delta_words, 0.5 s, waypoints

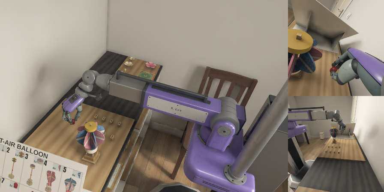R -235 826 784, -1 100 -1, -74 -1 -67, 13, tips 15 34 122, 23 61 123, 6 62 122, -8 29 65, -17 31 57. Base. Camera 1026, 8 63 78, 99 -13 0

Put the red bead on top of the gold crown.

R right 75 up 87 near 55 tipaway 1 cw 1 tipright 1 close 12t501511496i499494498m500494498r500500498l500500502 B500500500
